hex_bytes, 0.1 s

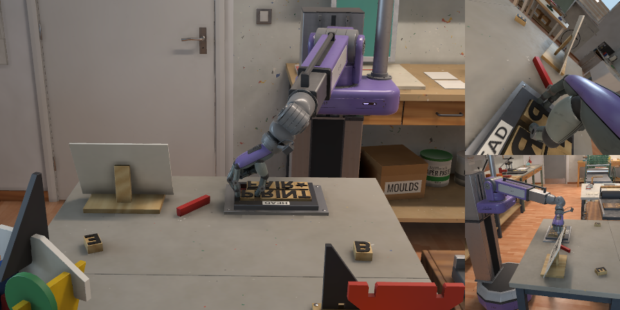R 41 635 1458, -2 100 -1, -100 -2 3, 38, tips 15 21 122, 24 74 123, 7 74 123, -7 29 65, -17 31 57. Base. Camera 673, 0 34 94, 100 0 0

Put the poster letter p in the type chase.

8008067EA8CB7FE7F3953800800800800800800800800800800800800800800800800800800
